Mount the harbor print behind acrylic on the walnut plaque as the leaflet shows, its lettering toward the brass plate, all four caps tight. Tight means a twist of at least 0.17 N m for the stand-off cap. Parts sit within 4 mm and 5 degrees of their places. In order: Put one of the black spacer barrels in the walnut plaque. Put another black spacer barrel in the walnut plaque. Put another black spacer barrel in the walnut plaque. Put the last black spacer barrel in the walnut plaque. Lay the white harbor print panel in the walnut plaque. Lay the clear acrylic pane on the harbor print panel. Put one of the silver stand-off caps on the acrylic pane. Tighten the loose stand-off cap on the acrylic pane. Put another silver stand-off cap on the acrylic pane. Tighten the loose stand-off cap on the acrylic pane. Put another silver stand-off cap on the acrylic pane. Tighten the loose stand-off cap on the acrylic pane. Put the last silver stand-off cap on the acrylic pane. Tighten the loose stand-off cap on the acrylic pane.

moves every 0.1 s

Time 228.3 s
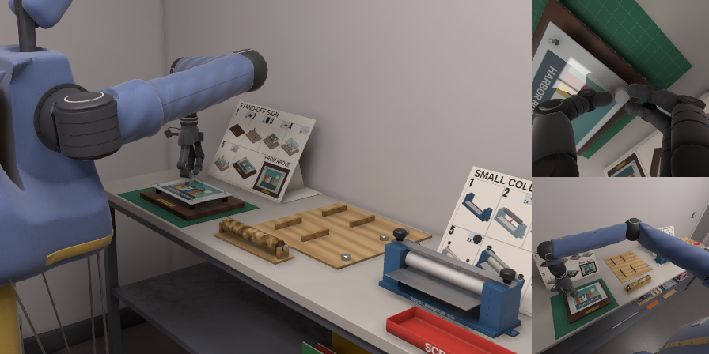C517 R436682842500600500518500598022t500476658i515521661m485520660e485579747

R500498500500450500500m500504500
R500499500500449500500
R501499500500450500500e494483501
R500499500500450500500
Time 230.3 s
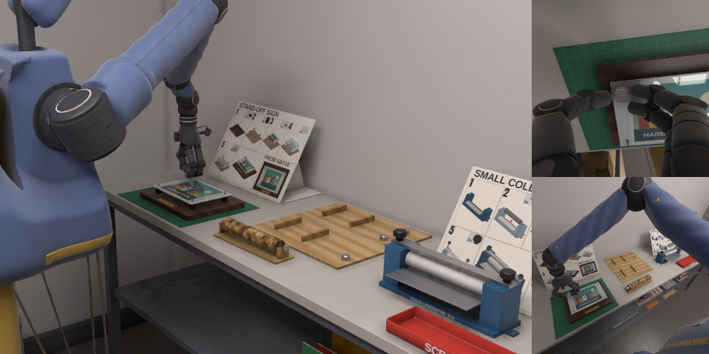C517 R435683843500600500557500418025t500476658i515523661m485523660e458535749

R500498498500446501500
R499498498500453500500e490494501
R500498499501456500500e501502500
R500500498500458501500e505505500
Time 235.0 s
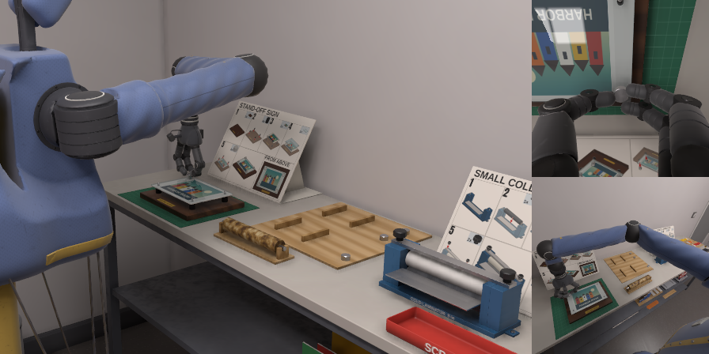C517 R436682842500600500451500587011t500481659i515517661m485512661e485582747

R498500498500549500500e499502501
R497500498500548500500e499503501
R497500498500548500500e499502501
R497500498500548500500i500496498m500499500e499502501
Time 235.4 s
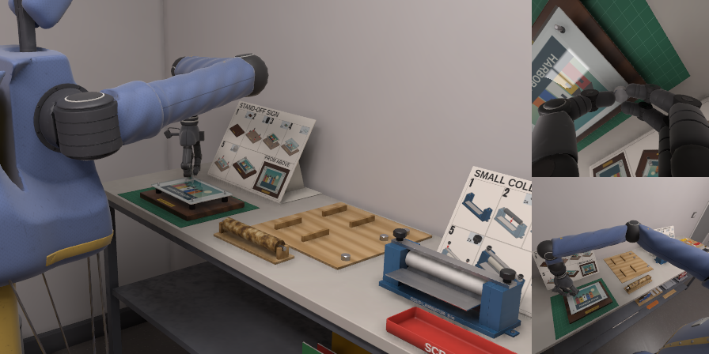C517 R436682842500600500520500598011t500481659i515517661m485512661e485582747

R497500498500534500500t500501499i500498499e499500501
R497500499500514500500t500499500i500501500m500501500e498496501
Rt500498500i500502500m500502500
R497500499500498501500t500496500i500504500m500504500
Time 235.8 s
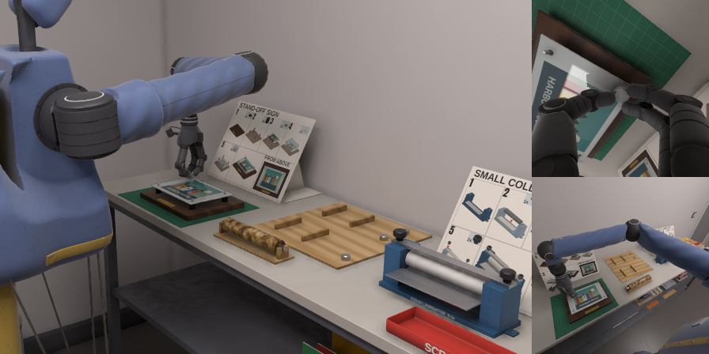C517 R436683842500600500541500591012t500481658i515518661m485513660e485580747

R498499499500482501500t500494501i500505500m500505501
R498499500500462500500t500491502m500511501
R498498499500451500500t500491502m500509500e493483503
R498498499500449500500t500490502m500505499
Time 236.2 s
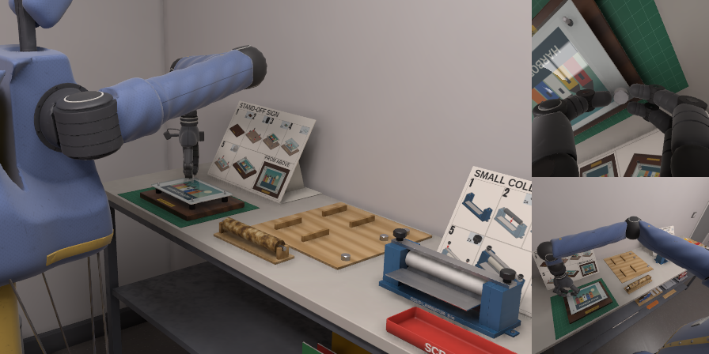C517 R436683842499600499488500599026t500474659i515523661m485523661e484576747

R500498499500449500500t500498500i500500499
R501499500500449500500t500503500
R500499501500449500500e492482502
R499499501500449500500t500503500
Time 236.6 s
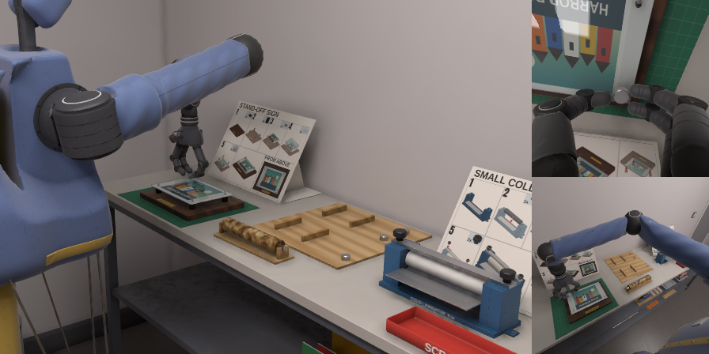C517 R436683842500600500423500564025t500475659i515522660m485523660e482569747

R498498500500448500500
R498498500500448500500e490482502
R499498500500448500500
R500499500500448500500e488480502
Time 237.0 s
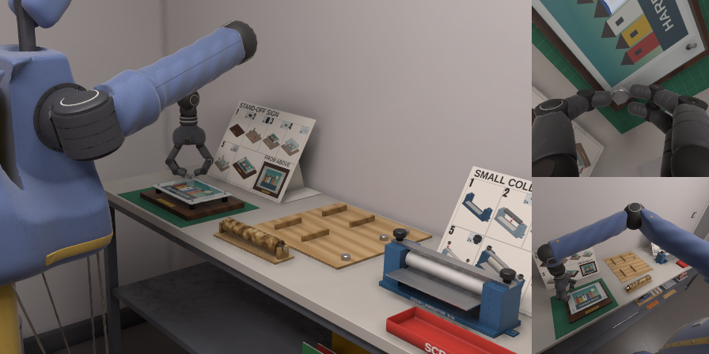C517 R436683842501600499400501493024t500476659i515522660m485523660e478560748

R500499500500447500500
R499499500500447500500
R498498500500447501500e485479502
R498498500500447501500
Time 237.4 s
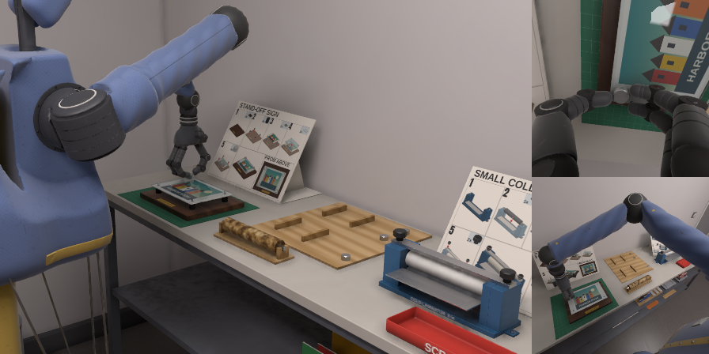C517 R436683842500600499435500424024t500476659i515522660m485523660e472550749

R498498500501446500500
R498499499501445500500
R499498499500444500500e479479502
R499499499500443500500
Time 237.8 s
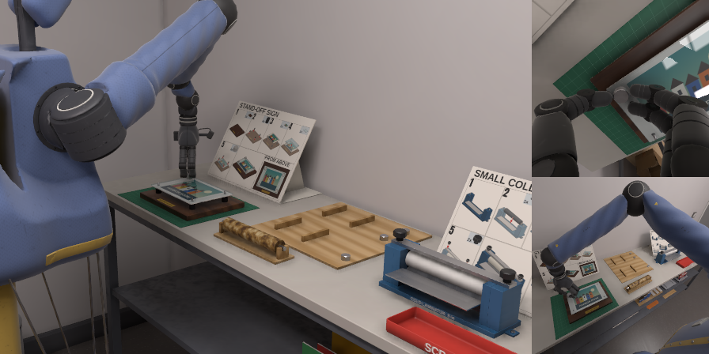C517 R435683843501600500511500401024t500476659i515522660m485523660e464541749

R498498499500443501500e476479502
R498498498500443501500
R499498498500444500500
R499499498501450500500e486491501
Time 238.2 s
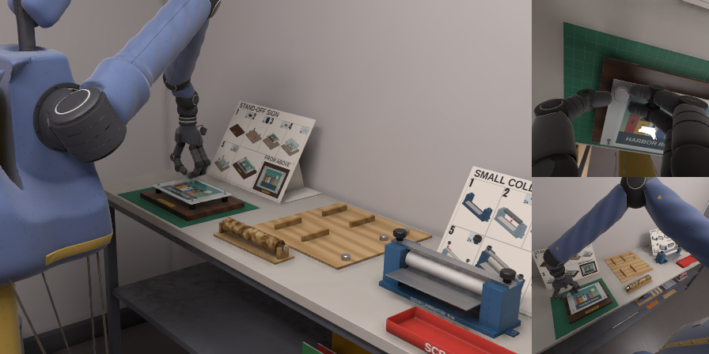C517 R435683842501600500581500441024t500476659i515523660m485523660e453531750

R499499499500455501500e499500500
R500499499500458501500e503503500
R500499499500459501500e504504500
R500498498500459500500e505505500
